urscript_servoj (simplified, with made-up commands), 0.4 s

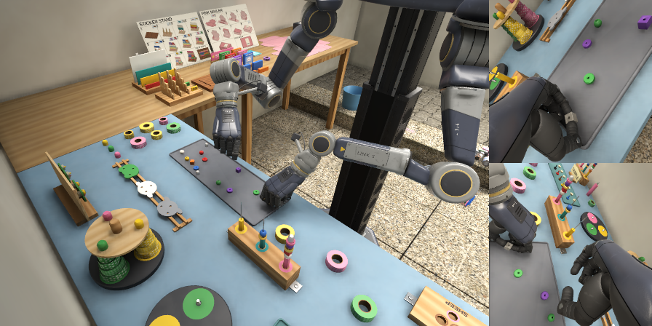R joints 49 31 -51 101 51 -87 -34, 473 -163 943, 2 2 -100, 62 78 3, 10, tips 18 29 106, 18 65 108, 7 43 74, -10 40 66, -21 39 59. L joints 30 33 -96 93 7 -64 48, 417 -32 805, -1 1 -100, -91 42 2, 3, tips 17 -33 107, 18 -60 109, 7 -43 74, -10 -40 66, -22 -39 60. Torso joints 630. Base. Camera 907 356 1444, -53 -58 -62, -74 67 0
right: servoj([0.8512, 0.5430, -0.8984, 1.7713, 0.8852, -1.5267, -0.5872])
right: rq_move(227)
right: set_thumb([0.018, 0.029, 0.106])
right: set_index([0.018, 0.065, 0.108])
right: set_middle([0.007, 0.043, 0.074])
right: set_ring([-0.010, 0.040, 0.066])
right: set_little([-0.021, 0.039, 0.059])
left: servoj([0.5166, 0.5820, -1.6743, 1.6279, 0.1205, -1.1090, 0.8450])
left: rq_move(246)
left: set_thumb([0.017, -0.033, 0.107])
left: set_index([0.018, -0.060, 0.109])
left: set_middle([0.007, -0.043, 0.074])
left: set_ring([-0.010, -0.040, 0.066])
left: set_little([-0.022, -0.039, 0.060])
set_torso([0.630])
set_base([0.000, 0.000, 0.0000])

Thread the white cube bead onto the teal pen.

right: rq_move(226)
right: set_index([0.017, 0.065, 0.108])
right: set_middle([0.007, 0.044, 0.073])
right: set_ring([-0.010, 0.040, 0.065])
right: set_little([-0.021, 0.040, 0.059])
left: servoj([0.5180, 0.5814, -1.6752, 1.6258, 0.1203, -1.1063, 0.8444])
left: rq_move(255)
left: set_thumb([0.018, -0.035, 0.105])
left: set_index([0.019, -0.055, 0.106])
left: set_middle([0.007, -0.043, 0.071])
left: set_ring([-0.010, -0.040, 0.063])
left: set_little([-0.021, -0.039, 0.057])
